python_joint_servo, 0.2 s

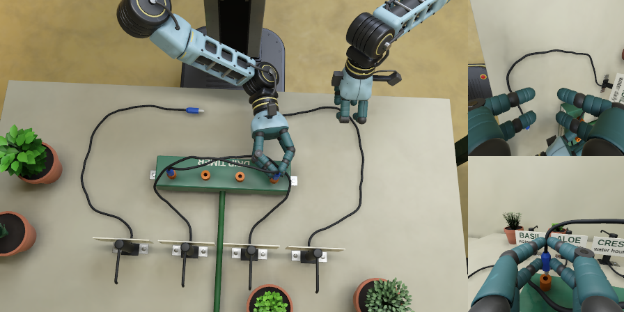R joints 78 -8 -121 69 -13 -74 -148, 614 120 119, 98 18 1, 18 -98 3, 0, tips 19 -7 131, 19 9 132, -19 12 130, -19 -12 130. L joints 46 66 -45 123 62 -88 -133, 473 276 117, 34 1 -94, 94 0 34, 26, tips 18 21 109, 19 -21 109, -19 -21 109, -19 21 109. Torso joints 721. Camera 862 32 1058, -28 -1 -96, -4 100 0
right.servo_j([1.357, -0.143, -2.119, 1.211, -0.227, -1.298, -2.588])
right.gripper.move(0.000)
right.move_thumb(0.019, -0.007, 0.131)
right.move_index(0.019, 0.009, 0.132)
right.move_middle(-0.019, 0.012, 0.130)
right.move_ring(-0.019, -0.012, 0.130)
left.servo_j([0.795, 1.154, -0.791, 2.144, 1.083, -1.537, -2.314])
left.gripper.move(0.026)
left.move_thumb(0.018, 0.021, 0.109)
left.move_index(0.019, -0.021, 0.109)
left.move_middle(-0.019, -0.021, 0.109)
left.move_ring(-0.019, 0.021, 0.109)
torso.move(0.721)

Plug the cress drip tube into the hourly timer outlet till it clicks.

right.servo_j([1.364, -0.127, -2.107, 1.229, -0.214, -1.275, -2.582])
right.move_thumb(0.019, 0.027, 0.105)
right.move_index(0.019, -0.039, 0.086)
right.move_middle(-0.019, -0.033, 0.091)
right.move_ring(-0.019, 0.032, 0.091)
left.move_index(0.019, -0.022, 0.109)
